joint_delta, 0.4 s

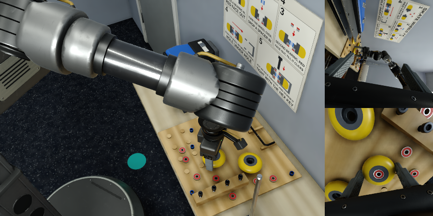R joints 36 73 -85 98 -44 -19 9, 294 -519 766, 0 0 -100, -99 -12 0, 71. L joints 17 22 -46 95 -36 17 113, 415 -47 944, 12 -99 0, 0 0 100, 110. Torso joints 840. Camera -185 -747 1605, 52 43 -74, 51 -85 -13

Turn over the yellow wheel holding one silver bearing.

R513516509531473495519490 L500500500502500497501460
